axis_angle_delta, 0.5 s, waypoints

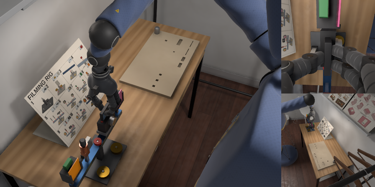R 613 86 246, -1 1 -100, -97 -26 0, 7, tips 0 -16 176, 15 13 178, -15 14 178. Base. Camera 21 590 1156, 43 -52 -73, -77 -64 0

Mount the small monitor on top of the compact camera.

position: 0.0 0.0 0.0; gripper: 1.7; thumb: 0.0 -0.5 0.0; index: 0.0 0.5 0.0; middle: 0.0 0.5 0.0
base: 0.0 0.0 0.0
